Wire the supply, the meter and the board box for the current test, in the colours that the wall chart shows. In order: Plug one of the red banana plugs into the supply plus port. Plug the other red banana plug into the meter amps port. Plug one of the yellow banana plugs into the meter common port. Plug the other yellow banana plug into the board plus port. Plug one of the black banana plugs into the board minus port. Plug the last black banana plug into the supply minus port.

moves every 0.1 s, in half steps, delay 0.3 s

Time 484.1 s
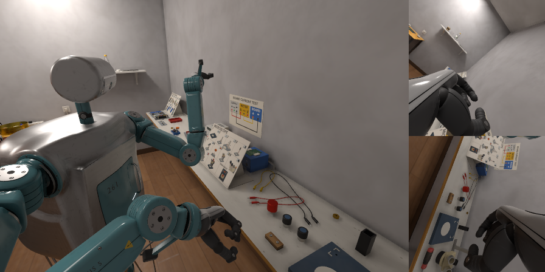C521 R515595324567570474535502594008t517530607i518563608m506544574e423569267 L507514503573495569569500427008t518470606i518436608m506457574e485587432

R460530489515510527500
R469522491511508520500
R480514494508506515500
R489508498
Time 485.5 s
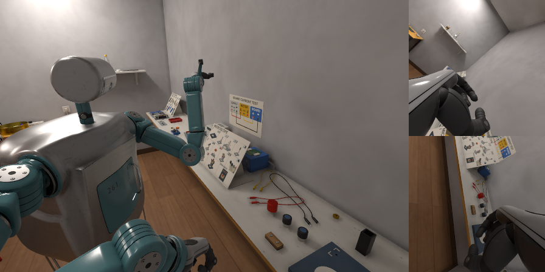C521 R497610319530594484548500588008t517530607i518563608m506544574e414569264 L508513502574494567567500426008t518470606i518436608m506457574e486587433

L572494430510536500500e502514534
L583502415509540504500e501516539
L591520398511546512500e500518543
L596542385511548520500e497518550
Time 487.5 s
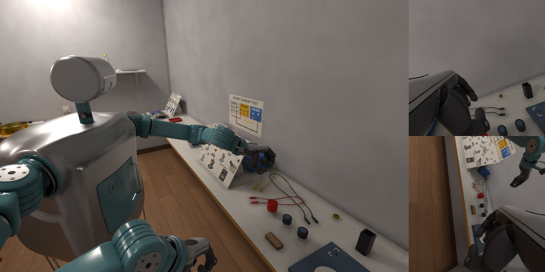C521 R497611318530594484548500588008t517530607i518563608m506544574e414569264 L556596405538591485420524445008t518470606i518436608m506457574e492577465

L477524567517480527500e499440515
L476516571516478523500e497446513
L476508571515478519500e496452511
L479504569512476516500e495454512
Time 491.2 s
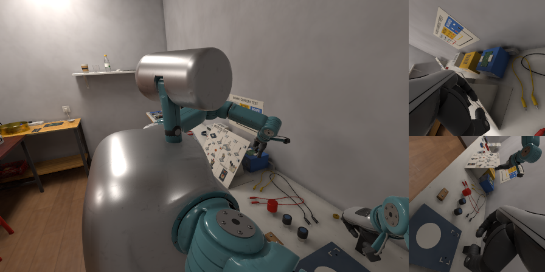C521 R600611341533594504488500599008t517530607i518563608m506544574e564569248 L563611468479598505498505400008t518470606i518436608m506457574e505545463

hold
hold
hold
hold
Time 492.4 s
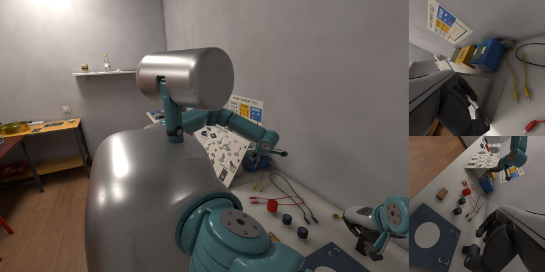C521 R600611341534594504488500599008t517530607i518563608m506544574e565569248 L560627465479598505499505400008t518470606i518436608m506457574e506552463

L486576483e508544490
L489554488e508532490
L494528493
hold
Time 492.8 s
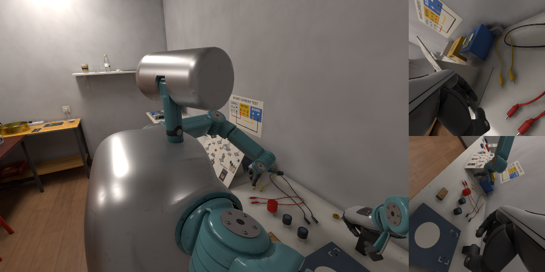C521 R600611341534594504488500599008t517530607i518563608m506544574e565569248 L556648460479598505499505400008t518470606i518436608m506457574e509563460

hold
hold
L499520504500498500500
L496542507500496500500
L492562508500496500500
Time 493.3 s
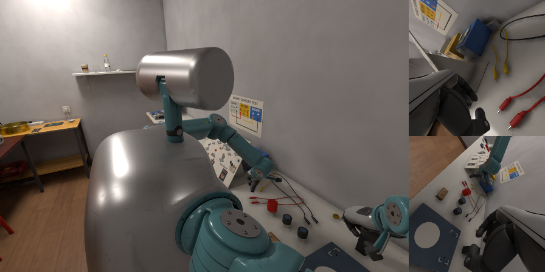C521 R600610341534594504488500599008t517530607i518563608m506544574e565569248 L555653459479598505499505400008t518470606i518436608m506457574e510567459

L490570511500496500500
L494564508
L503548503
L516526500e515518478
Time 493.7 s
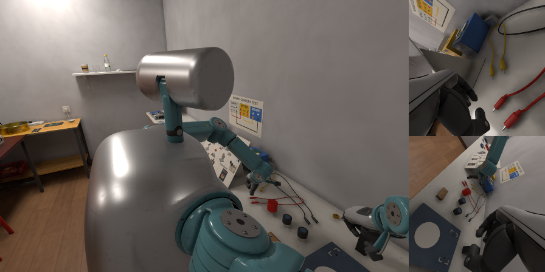C521 R600611341534594504488500599008t517530607i518563608m506544574e565569248 L554661460479598505501505400008t518470606i518436608m506457574e511573458

L527510500e519508475
L535502500
L531502501
L516504500
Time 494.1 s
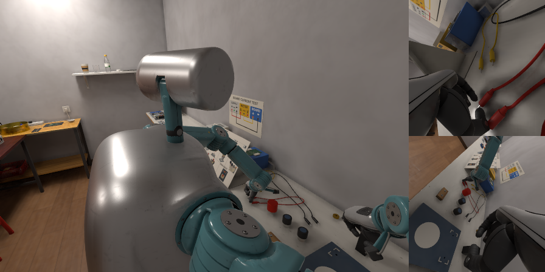C521 R600611341534594504488500599008t517530607i518563608m506544574e565569248 L554671461479598504502505400008t517470606i518436608m506457574e512580454

L502506500
Lt501500501
hold
L498504500
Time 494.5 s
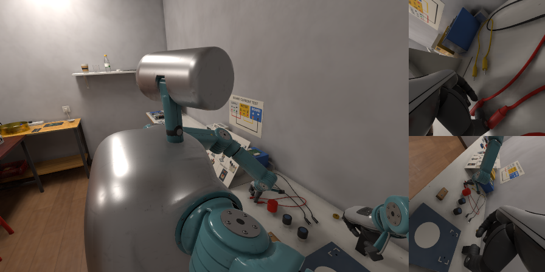C521 R600611341534594504488500599008t517530607i518563608m506544574e565569248 L560672461479598504502505400008t517470606i518436608m506457574e515581449

hold
hold
hold
Lt501495500i501505500
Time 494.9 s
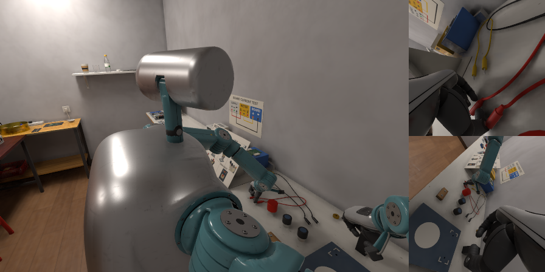C521 R600610341534594504488500599008t517530607i518563608m506544574e565569248 L560672461479598504502505400008t517470607i518436608m506457574e515581450

hold
hold
Li500505500
Lt501504500i499500500
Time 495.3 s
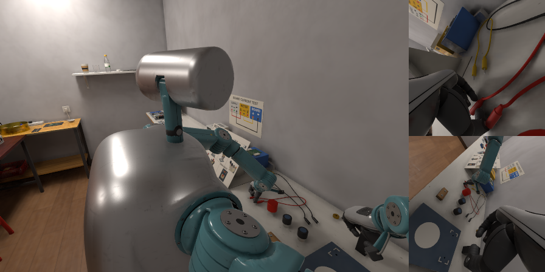C521 R600610341534594504488500599008t517530607i518563608m506544574e565569248 L560672461479598504502505400007t517469607i518437608m506457574e514581450

Lt501502499i500502499
Lt501498498i501503498m500500497
Lt500497498
Lt500498499m500500497
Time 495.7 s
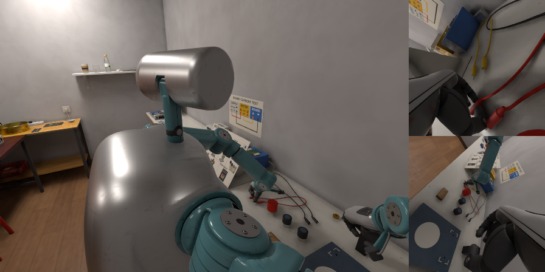C521 R600610341534594504488500599008t517530607i518563608m506544574e565569248 L560672461479598504502505400002t517466607i518442608m506457574e515582450

Lt500499500i500502500m500500497
Lm500500497
Lm500500497
hold
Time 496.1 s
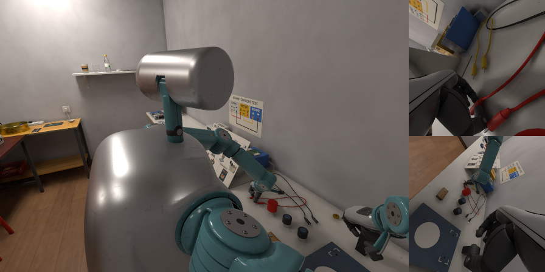C521 R600610341534594504488500599008t517530607i518563608m506544574e565569248 L560672461479598504502505400001t518466605i519443607m506457571e515582449

hold
L500490500
R500502500 L500476500t500498499i500503499
L502454501m500499498
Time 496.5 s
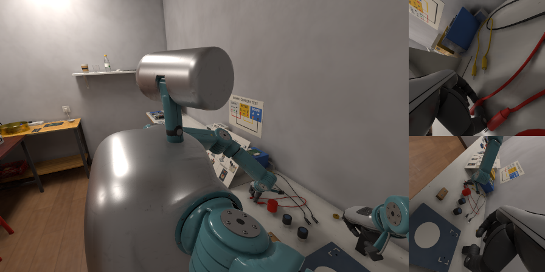C521 R600610341534594504488500599008t517530607i518563608m506544574e565569248 L560672461479598505502505400001t518466606i519443608m506456568e515582449

R500504500 L506436501499502502500t500496499i501504498
L520416499499510506500m500499498e505444513
R500504500 L534404498500518508500m500500498e510438506
L543402498502526510500e512440499
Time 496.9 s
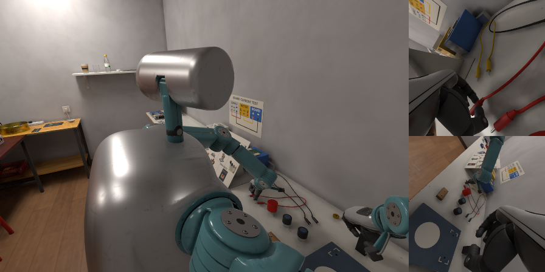C521 R600611341534594504488500599008t517530607i518563608m506544574e565569248 L560667461479598505502505400001t518466606i518443608m506456567e514578452

R498504500 L543406498503532512500e511444495
L540414497503536514500e510448491
R500504500 L536420496506536515500
R500504500 L536426496506536515500
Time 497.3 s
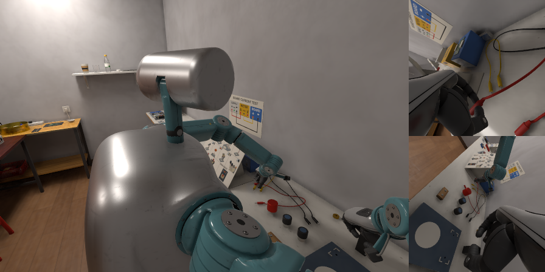C521 R600611341534594504488500599008t517530607i518563608m506544574e565569248 L565651461476597507493505400001t518465606i519443608m506455565e515566454

R500506500 L536428498505536513500
R500504500 L534426498505536511500
R500504500 L528426495507536511500
R500504500 L521430495509536510500e493452497
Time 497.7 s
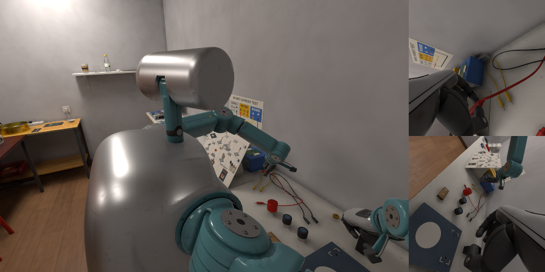C521 R600612341534594504488500599008t517530607i518563608m506544574e565569248 L574631461468593518464506407001t518465606i519443608m506456564e517556452

R500504500 L518432496509536510500e490454500
R500504500 L511436495510536508500e485456506
R500506500e500502500 L503438495512536505500e476454512
R498508500 L495442495515536503500
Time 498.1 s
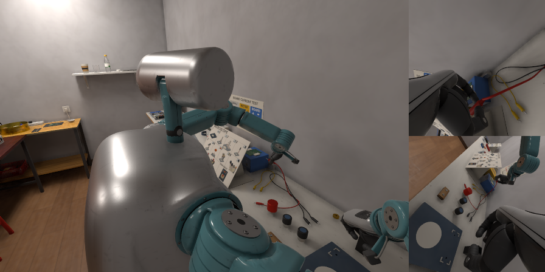C521 R600613341534594504488500599008t517530607i518563608m506544574e564570248 L580615461468589532440506420001t518465606i519443608m506456564e516547451

R500504500 L490442494515534501500
R500504500 L486444495515534501500
R500506500 L486446495515534503500
R498506500 L486446495515534503500
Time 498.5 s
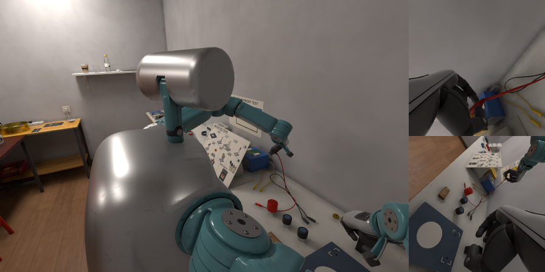C521 R600614341534594504488500599008t517530607i518563608m506544574e564570248 L581604460473585545423509437001t518465606i519443608m506456564e512538453

R498506500 L486446495516534500500e455460517
R500506500 L485446495516536500500
R500506500 L485446495515536501500
R500506500 L485446497515534503500
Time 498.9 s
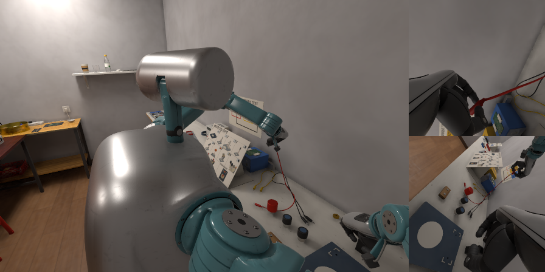C521 R600616341534594504488500599008t517530607i518563608m506544574e564570248 L579590460487578561408514463001t518465606i519443608m506456564e504530458

L487444497515534503500
R500504500 L487444497515534501500
R500506500 L485446497515534501500e441482518
R500506500 L485446497516536500500e439492521
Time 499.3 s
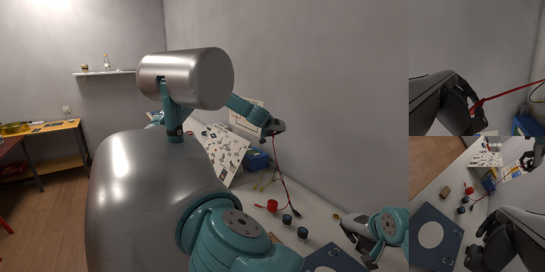C521 R600617341534594504488500599008t517530607i518563608m506544574e564571248 L577580459503571570402517486001t518465606i519443608m506456564e493524462

R500504498 L485446497516536500500e439510529
R500504500 L485446499515534501500e441514528
R498504500 L485446499515534501500t501496498i500504498
R498506500 L485444497515536501500
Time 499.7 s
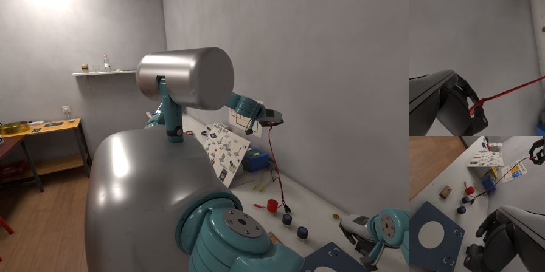C521 R600618341534594504488500599008t517530607i518563608m506544574e564571248 L574566458523562575403516517001t518465606i519443608m506456564e481521466

L485446497517536502500t501495498m500499499e447520519
R500504500 L485446499517534502500t501496498e453522517
L486446501515534501500t501495498i501505498e456522514
R500502500 L482442492513536503500t500494497i501506497e460518512
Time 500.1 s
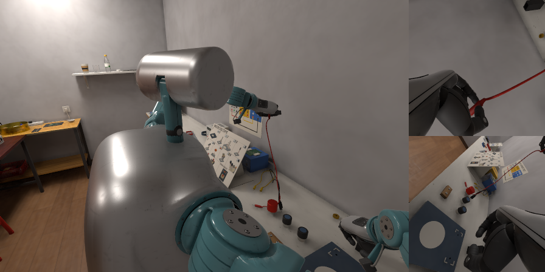C521 R599619341534594504488500599008t517530607i518563608m506544574e564571248 L572555458542553573410512543001t518465606i519443608m506456564e468523471

R500504500 L475444479512536505500t500493497e465514508
L464444459506536507500t500492496i501507496e474508504
R500502500 L455446439498534511500i502508496e481498498
R500502500 L447452422493530516500t501492496e493492496
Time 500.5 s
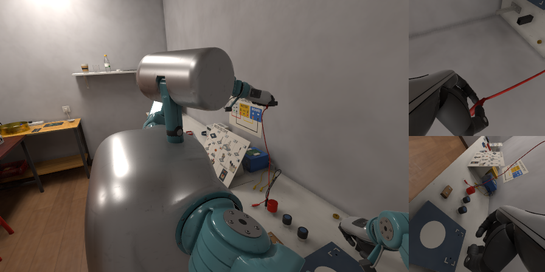C521 R599619341534594504488500599008t517530607i518563608m506544574e564572248 L569543457560546566424505565001t519465606i519444608m506455563e459527474

L445458414490526519500e503488495
R500502500 L447462414490524519500e506480490
L450466419490522517500
R500502500 L460474434491518514500
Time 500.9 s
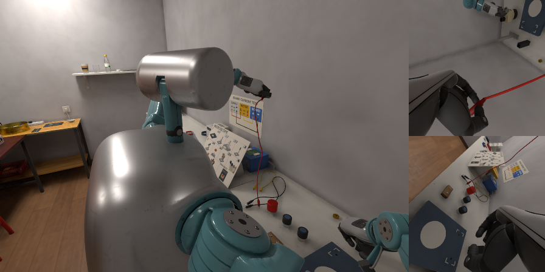C521 R599620341534594504488500599008t517530607i518563608m506544574e564572248 L560532444570551550442500582000t518465606i519444608m506455563e455528474

R502500500 L472482453493512512500e518492496
R500502500 L486492477
L496500493t501494498i500506497m500500499
Lt500497499i499504498
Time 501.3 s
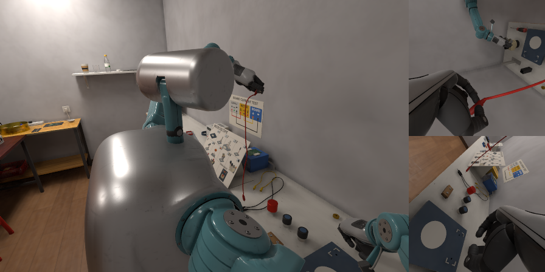C521 R599620341534594504488500599008t517530607i518563608m506544574e564572248 L550525427571561535456500590000t518465606i520444608m506455563e456524472

L500500500
Lm500500501
hold
hold
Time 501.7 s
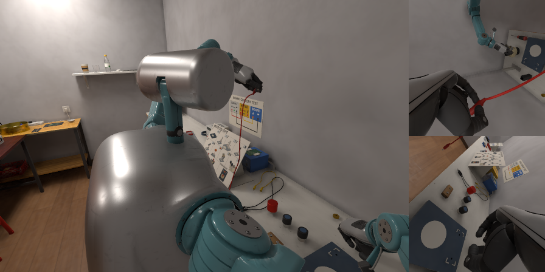C521 R599621341534594504488500599008t517530607i518563608m506544574e564572248 L548524424570564532458501591001t518465606i519444608m506455562e458523472

hold
B499502499
B498505498
L498500500500502500500 B497509497
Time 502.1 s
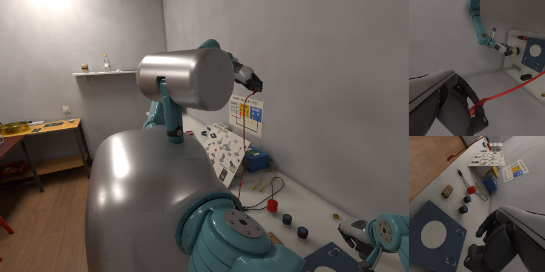C521 R599621341534594504488500599008t517530607i518563608m506544574e564572248 L548524424570564532458501591001t518465607i518444608m506455563e458523472

B496513496
B495518495
B494522493
L499500502 B493525492
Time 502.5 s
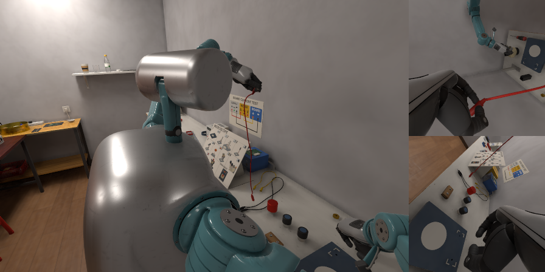C521 R598621342534594504488500599008t517530607i518563608m506544574e562572249 L547524425570564531459500591001t518465607i518444608m506455563e457524474

B491529491
B490533489
B489537488
B489540487
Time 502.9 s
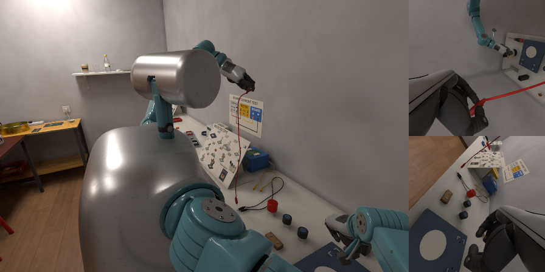C521 R592621346534594503490500600008t517530607i518563608m506544574e554572255 L542524431571564530461500592001t518465607i518444608m506455563e453524481

B488543486
B486546485
B485550484
B485553483
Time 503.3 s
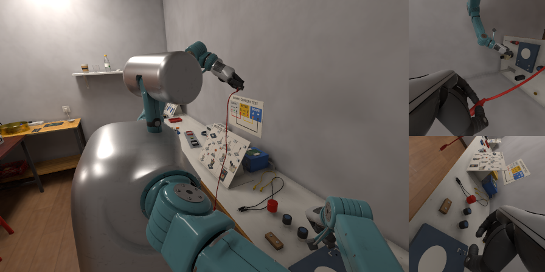C521 R582621353534594502493500600008t517530607i518563608m506544574e540572264 L536524439572564528464500593001t518465607i518444608m506455563e448524494

B485555482
B484558481
B483560481
B482563480
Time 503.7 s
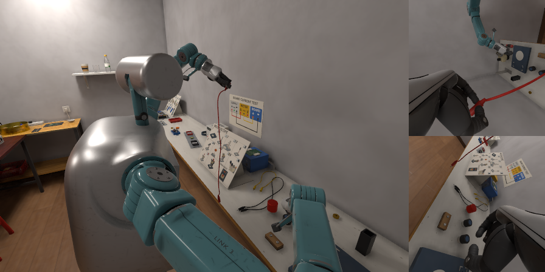C521 R567621366534594501499500600008t517530607i518563608m506544574e521572278 L525524455573564524469500595001t518465607i518444608m506455563e440524513

B481565479
B481566479
B481567478
B481569478
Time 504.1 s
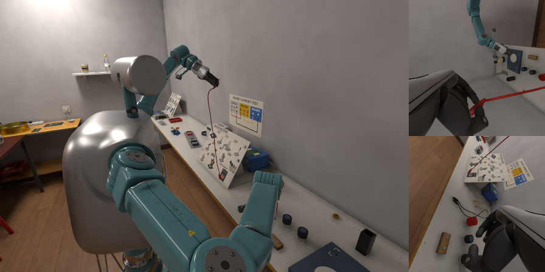C521 R551621382534594499505500600008t517530607i518563608m506544574e500572296 L514524472574564519475500597001t518465607i518444608m506455563e433524535

B480570477
B480571477
B480572477
B480572477
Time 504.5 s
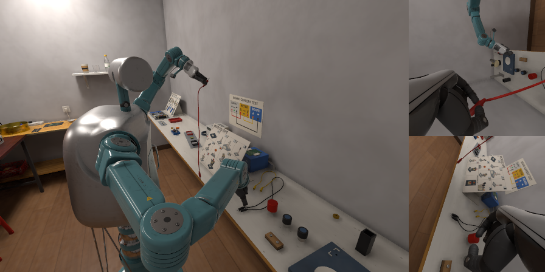C521 R535621397534594497511500599008t517530607i518563608m506544574e477572318 L504524490575564515480500598001t518465607i518444608m506455563e426524561

B480572477
B480572477
B479571477
B480571477
